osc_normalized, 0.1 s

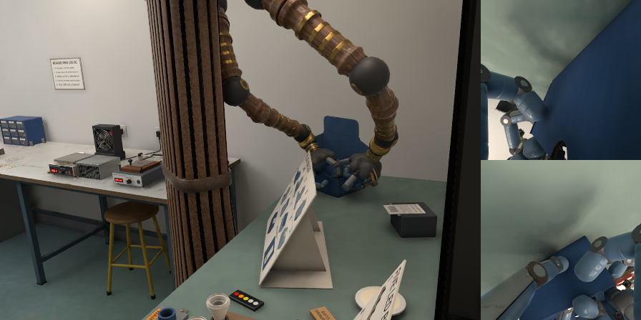R 473 -195 38, -15 53 -83, -39 74 54, 14, tips 0 1 178, 34 0 132, 0 35 132, -105 0 178. L 436 -161 39, 18 -69 -70, 15 72 -68, 15, tips 0 0 179, 35 0 132, 0 -35 132, -34 0 132. Base. Camera -517 -1513 629, 35 90 -27, 92 -38 -5

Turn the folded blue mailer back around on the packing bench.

[-0.030, -0.028, 0.000, -0.006, 0.002, -0.050, 0.86, 0.000, 0.000, 0.000, 0.000, 0.000, 0.000, 0.000, 0.000, 0.000, -0.051, -0.048, -0.012, -0.020, -0.018, 0.004, -0.001, -0.001, -0.046, 0.84, 0.000, 0.000, 0.000, 0.000, 0.000, 0.000, 0.000, 0.000, 0.000, 0.000, 0.000, 0.000, 0.000, 0.000, 0.000]
